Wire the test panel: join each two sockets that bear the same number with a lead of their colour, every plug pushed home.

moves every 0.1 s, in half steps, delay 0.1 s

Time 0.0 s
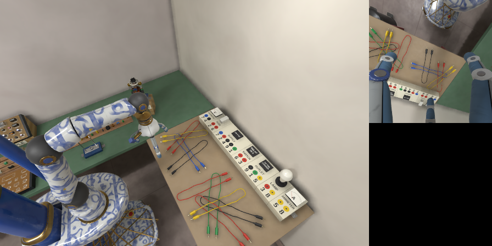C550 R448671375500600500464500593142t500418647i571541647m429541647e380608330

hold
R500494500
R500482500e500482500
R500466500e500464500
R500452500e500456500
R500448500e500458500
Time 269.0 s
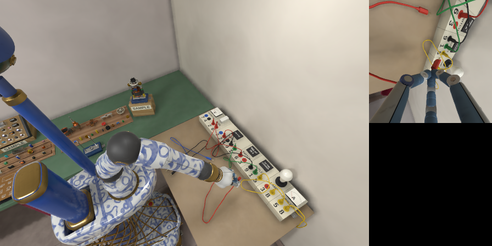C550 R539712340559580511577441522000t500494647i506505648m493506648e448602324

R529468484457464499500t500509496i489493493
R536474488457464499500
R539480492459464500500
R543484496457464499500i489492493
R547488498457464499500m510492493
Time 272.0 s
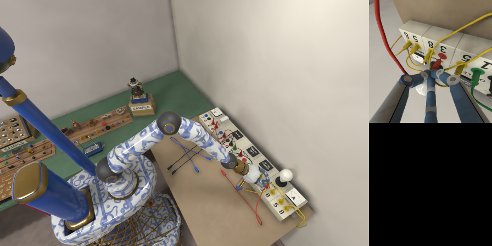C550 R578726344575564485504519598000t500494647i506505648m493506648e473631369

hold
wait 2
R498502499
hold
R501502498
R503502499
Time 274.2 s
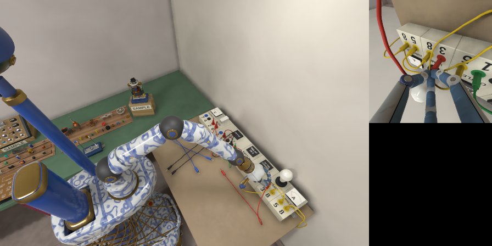C550 R581728344567572482502523597000t500494647i506504648m493505647e475633365

hold
hold
R500508500t500513494i485490490m515490491
R500514500t500515492i481488487m518488488
R500516500500500504500m518488487
R502514501499498511500i483489488m517489489
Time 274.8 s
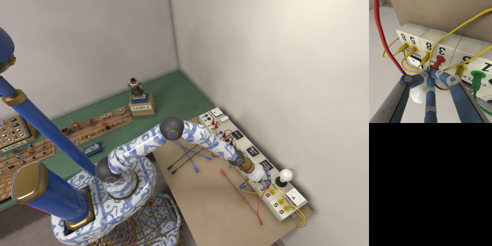C550 R581729344566573482501523597000t500495647i505504648m493505647e476634365

R502512501498498524500t500513493i485490490m515490490
R505512503500498537500t500508496i490493494m509494495
R508512502501498539500t500509495i489493493m510494494e527542451
R506514501501496535500t500508496i491494494m509496495e526552469
R501522503502498522500
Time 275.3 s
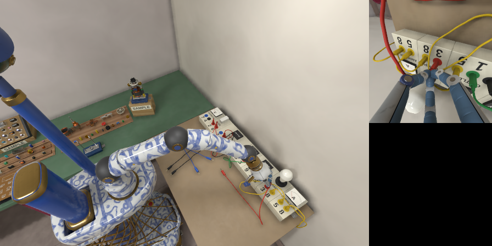C550 R582730345546587482494523597000t500494647i505504648m493503647e480638355

R499528502
R500532500
R503534499
R502536497
R498528499
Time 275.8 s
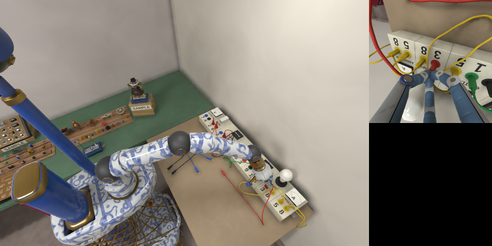C550 R583732345543589483493522597000t500494647i503505647m492502647e482644353

hold
R500528500502500505500
hold
hold
R498516499
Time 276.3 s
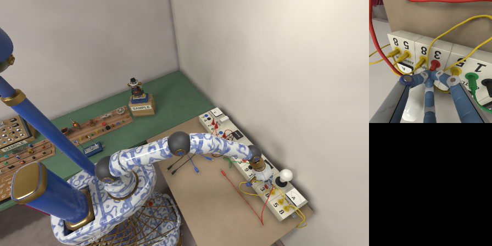C550 R583732345542589483493522597000t500494647i503505647m492502647e482644353

R498504499
R498502499t500503497i498495497m506500497
R498500499t500494499i507500499m498504499
R497494501t500489499i512503500m493507500
R495488502t500488500i511504500m493508500
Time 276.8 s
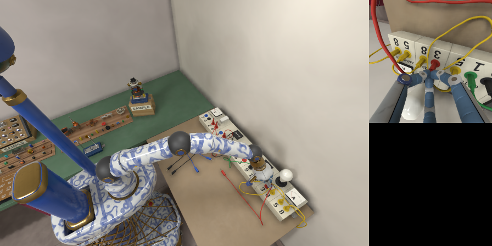C550 R582731345541590483492522597002t500491646i506505646m490504646e482643353

Rt500490501m493506501
Rt500497501m495504501
R500500500i502501501
Rt500501500
Rm501500500
R500496500m501499500
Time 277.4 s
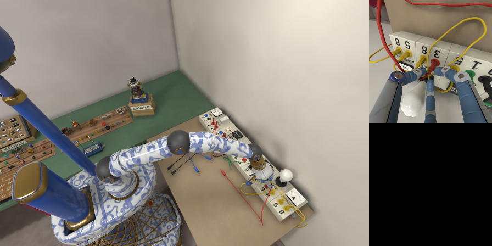C550 R582730345541590483492521597022t500481647i516509647m483510647e481642353

R490474501
R477450504503502504500
R463442500513510514500
R453448494525518525500m501500500
R447460493532522529500
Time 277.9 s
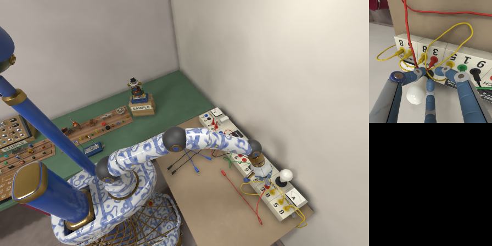C550 R577721346536592486495517598021t500482647i516509647m483509647e478634351

R442472493534524533500
R443484491535524536500
R446494491535524536500
R445502492536524534500
R447510496536524534500
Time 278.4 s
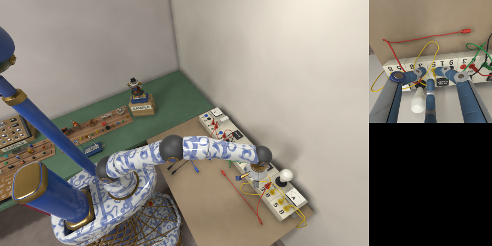C550 R561715344507599511517488598021t500482647i516509647m484509647e478632339

R450518500535524536500
R452528503535524536500
R458538506536524534500
R465546510534524533500
R471556516533524535500
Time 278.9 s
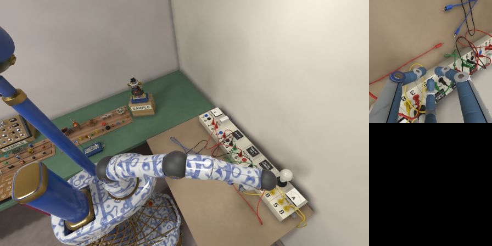C550 R547721346484589543545468583021t500482647i516509647m484509647e480641327

R476560519533524532500
R482562520528518524500
R487560520520512518500
R489548519510508510500
R492536514
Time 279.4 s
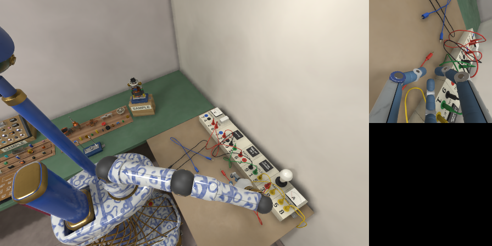C550 R541736352474568568568463563021t500482647i516509647m484509647e483661321

R496522507
R500510504
hold
R500500500
hold
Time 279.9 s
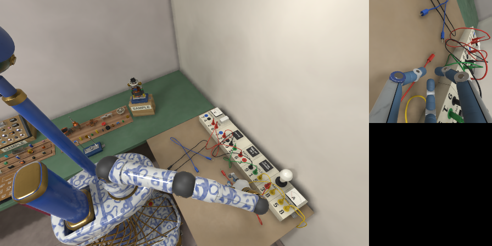C550 R540742354474567570570463561021t500482647i516509647m484509647e484664321

hold
R492512514500504500500
R485524531500506500500
R485532535500508500500
R487538532501510498500
R491536525
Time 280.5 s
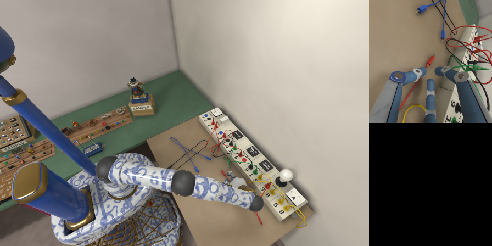C550 R538746359477567571572463558021t500482647i516509647m484509647e483661321

R494530515
R498522508
R498514503t500503500i497498500m502498500
R500508500t500506500i495497500m504497500
R500506500i495497500m504497500
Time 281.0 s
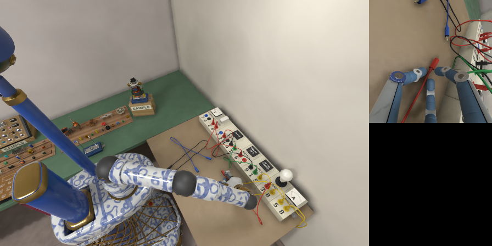C550 R536754363479567572573462556019t500483647i516509647m485509647e484664322

Rt500504500i495497499m505497500
R500504500t500504500i495497499m504497500
Rt500504501i495497500m505497500
Rt500504501i496498500m505497500
Rt500505500i496497500m505497499
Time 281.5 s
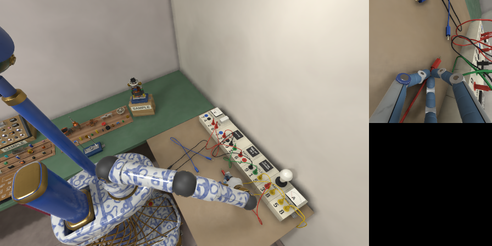C550 R536755363479567572573462556003t500491646i508505647m491506647e484664322

Rt500506500i495497500m506496499
Rt500507499i494496499m502498498
Rt500503498m504496498
Rt500508496i492494495m509492495
R499496502t500511494i488491491m514490492
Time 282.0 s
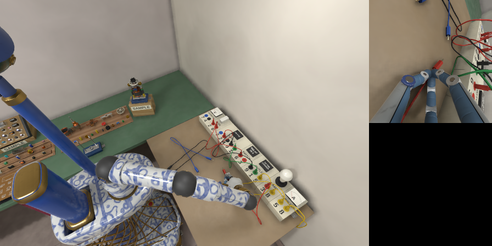C550 R536755363479567572573462556000t500494648i506505649m492507649e484664322

R498488503t500511495i488492492
R498474508t500510495i491493494m511492493
R495462509t500507496i494495496m508493495
R495456509t500507497
R495460509
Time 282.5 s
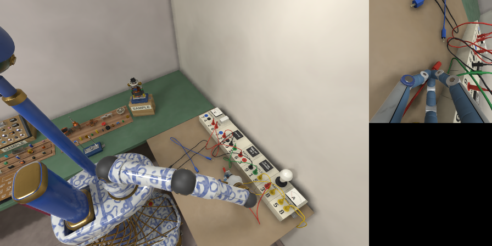C550 R535749364479567571573462556000t500494648i504505648m493506648e483659322

R496472507
R498484503
hold
R500498500
hold
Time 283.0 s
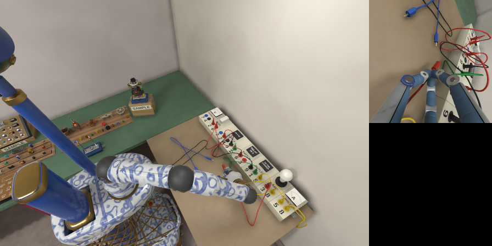C550 R535743366479567571574462556000t500494648i505505648m493506649e482653322

hold
hold
hold
R500474500495496497500
R497448501490490492500
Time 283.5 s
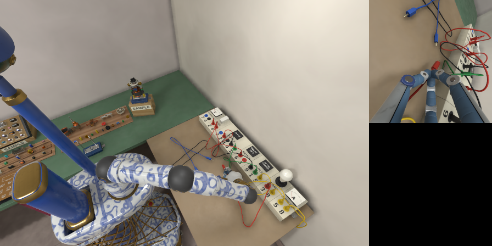C550 R535743366479567572574462556000t500494648i505505648m493506649e482653322

R490430501485484485500
R488422500480478478500
R485418498476472473500
R484418500472468473500t500508496i492494495m509493495
R488420505470468472500i491493494m510492494
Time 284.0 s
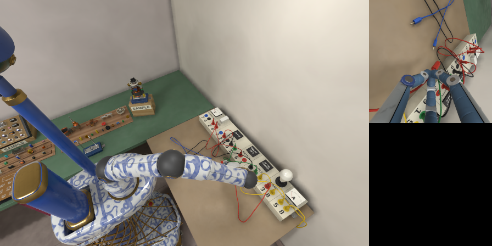C550 R532725365481580556556461574000t500494648i505505648m493506649e475631327

R494424510471468470500t500509495i490493494m511492493
R512436520471468470500t500510495i489492494
R532448529471468470500t500508496i492494495m509493495
R549462536471468470500t500507497i493494496m508494496
R554474539471468470500
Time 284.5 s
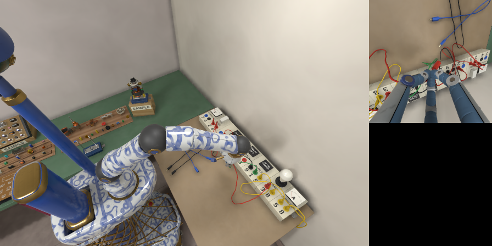C550 R535706368494596527520474595000t500494648i505504648m493506649e465614340

R557484541469468469500t500508496m508494495
R560490540469468469500t500509496i491494495m510493494
R562494541472468468500t500510495i491493494m511492493
R566498541472468468500i490493494m512492493
R570504543472470468500t500511494i489492493m513491492
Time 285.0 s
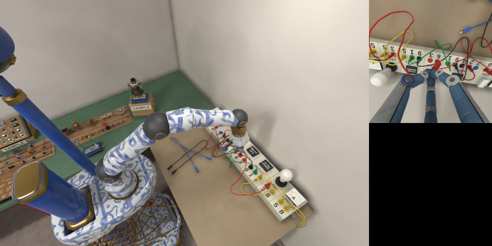C550 R552701379518598501485501599000t500494649i505504648m493506649e466616355

R571518542474472469500
R559548533480476475500
R540578522485482482500
R517586510490492490500
R498580499
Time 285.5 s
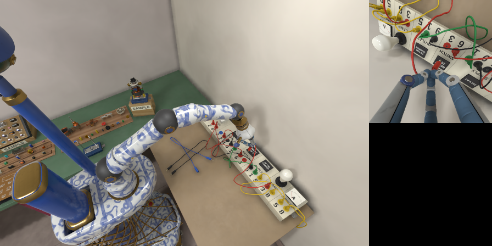C550 R569710388541590488465528589000t500494648i505504648m493506649e471627368

R483552490501500498500
R476526485t500510495i490493494m512492493
R481508489i491493494m511492493
R490504494t500508496i493495496m509494495
hold
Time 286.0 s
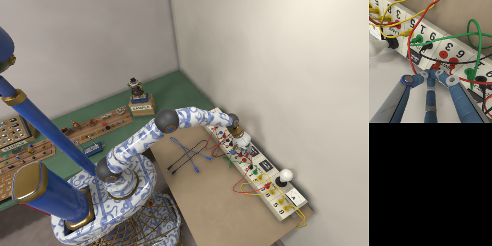C550 R565722386543589487464530589000t500494648i505504648m493506649e471628370

hold
hold
R495508497496500503500
R492514493492500502500
R494514494
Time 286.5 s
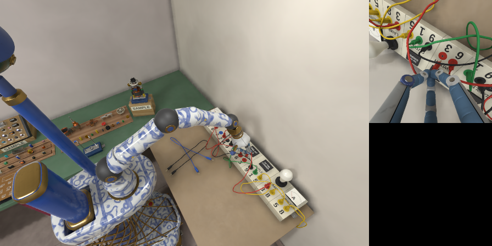C550 R565723386543590486464530588000t500494649i505504648m493506649e471628370

R497508498497500501500
hold
R500500500
hold
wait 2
R500500500
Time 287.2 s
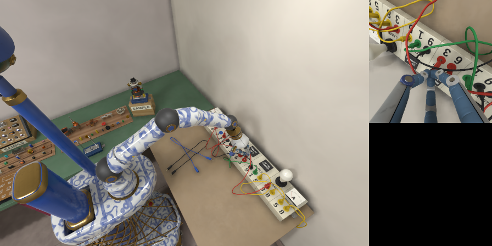C550 R564725385542589484464533587000t500494649i505504648m493506649e471629371

R501502498
R501504498
R502504501
R502504501501500498500
R500506500500500496500
R495510497502500492500
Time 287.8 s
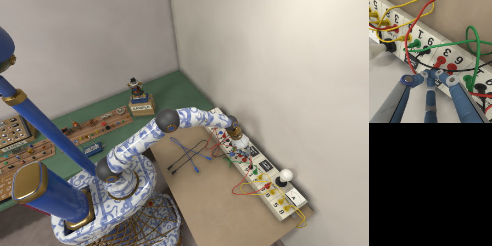C550 R564726385542589484464533587000t500494649i505504648m493506649e471630371

R492512498503500490500
R492508498
R497506498501500498500t500509496i492494495m509494495
Ri491494494m510493494
Rt500510495i490493494m511493493
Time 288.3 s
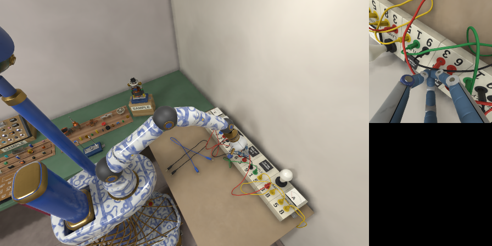C550 R563728385548587486466533588000t500494648i505504648m493505649e469628373

R498504499500500500500t500511495m512492493
Rt500511494i489492493m513492492
hold
R500506500t500513493i487491491m514491491
R500510500t500512494i488492492
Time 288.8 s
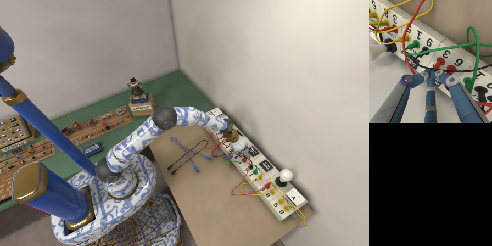C550 R563728384548587486466533588000t500494648i504504648m493505648e469627373

R499514502t500513494i487491492m515490491
R499514502t500514493i486490491m516490490
R498516499503500502500t500515492i485490490m517489489
R496518500507502504500i484489489m518489488
R494518499510504506500t500516491i484489488m519488487
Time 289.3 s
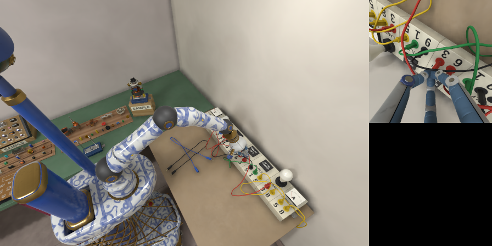C550 R563729385548587487466531589000t500494648i503504647m493504648e469628372

R491520500512504507500t500517490i483489487m521488486
R491524500511502509500t500518490i483489487
R496526500508502507500
R499526502t500517490i484489488m520492487
R500528500t500513494i489492493m515495492
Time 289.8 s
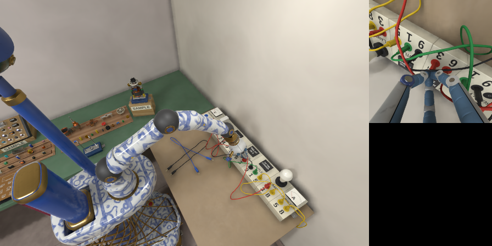C550 R561731385545589494468523592000t500494648i503504647m492501648e471628368

R503530499t500510495i493493495m512498494
R503532499
R502532501m513498495
Ri492493495
hold
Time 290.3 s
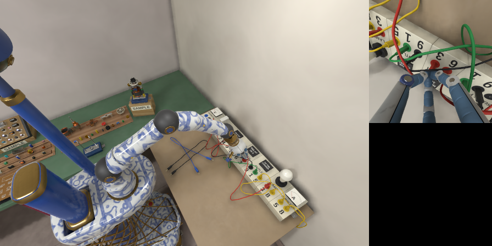C550 R561732385546589494468522592000t500493648i503504647m491499647e471628368

hold
R502518501
R502506501i493493495m512497495
R502504501t500506497i498496497m507500497
R502502501t500496498i507501499m499505499
R499494502t500490498i512504499m493508499
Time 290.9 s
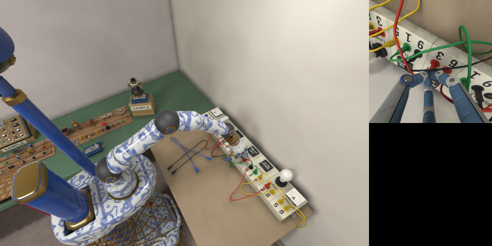C550 R561732385544589494468522592000t500493648i504505647m491499647e471628368

R497488501t500489499i511504500m492509500
R496490500t500490499m494508500
Rt500496500m498504501
Rt500499500i502501500
Rt500501500
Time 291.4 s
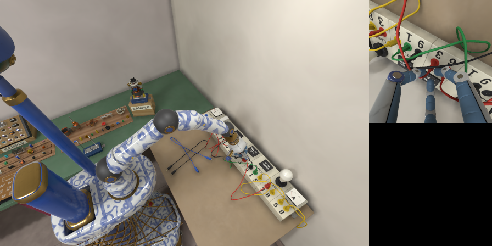C550 R561730385544590494468522592021t500480646i515509647m484510647e470627367

R498494499t500501500
R486470501
R469448506499496502500
R450444511489484508500
R440452513481472514500e462458502
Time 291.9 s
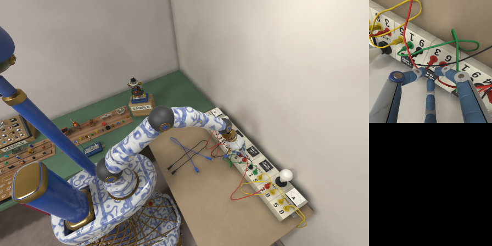C550 R556722386543590494465523591021t500481646i516509647m484510647e467621367

R435464514475464520500e469468503
R433476513470460522500e477478504
R438486513470458522500
R442492514470458522500
R442498514469458524500
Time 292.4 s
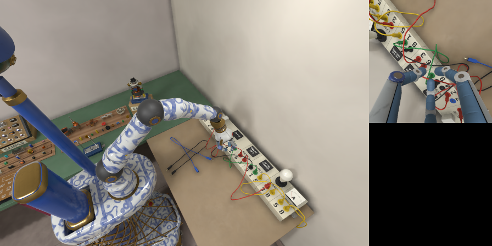C550 R538715389531594484431534564021t500481646i516509647m484510647e459613367

R444500515470458525500
R445502513471458523500
R446502511470458522500
R448504512470458522500
R448506515470458522500
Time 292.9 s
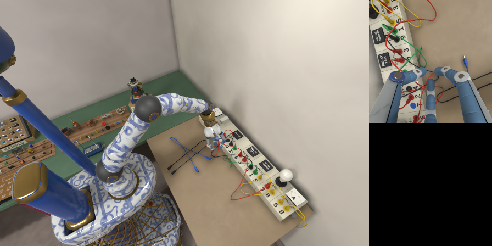C550 R523715392521592467407529521021t500481646i516509647m484510647e456612371

R448508512470456522500
R448510512471458523500
R448512512471458523500
R445514513470458522500
R443516512470458522500
